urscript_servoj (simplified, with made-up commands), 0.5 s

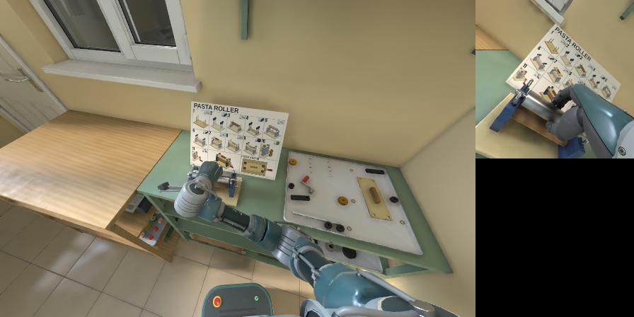R joints 29 4 -61 108 -30 -100 66, 506 78 94, 37 -9 -93, 90 -23 38, 24, tips 14 27 124, 24 65 125, 6 66 125, -10 42 56, -22 42 51. Torso joints 722. Base. Head -3 48. Camera 132 -6 621, 66 -4 -75, -6 -100 0
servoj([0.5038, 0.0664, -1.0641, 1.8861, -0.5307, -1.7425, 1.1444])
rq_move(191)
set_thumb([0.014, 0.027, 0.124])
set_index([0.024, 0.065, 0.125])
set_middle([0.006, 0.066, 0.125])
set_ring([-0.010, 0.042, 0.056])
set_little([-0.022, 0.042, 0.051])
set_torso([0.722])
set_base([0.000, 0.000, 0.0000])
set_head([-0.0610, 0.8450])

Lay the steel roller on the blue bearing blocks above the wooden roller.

servoj([0.4886, 0.0707, -1.0706, 1.8637, -0.5413, -1.7158, 1.1648])
rq_move(232)
set_thumb([0.018, 0.059, 0.111])
set_index([0.022, 0.051, 0.120])
set_middle([0.006, 0.052, 0.118])
set_ring([-0.011, 0.042, 0.057])
set_little([-0.021, 0.041, 0.052])
set_base([0.000, 0.000, 0.0003])
